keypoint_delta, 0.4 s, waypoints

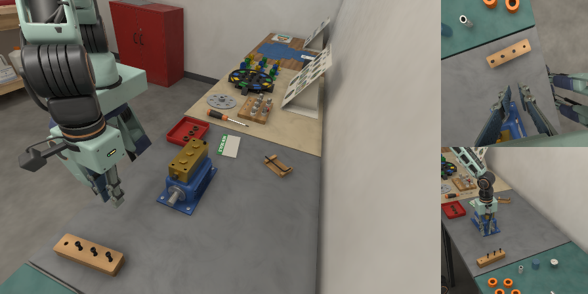R -201 411 293, 0 100 1, -91 0 42, 21. Base. Camera 541, 7 64 76, 99 -10 0

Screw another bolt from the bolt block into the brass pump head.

R443550439502499505498500491 B500500500
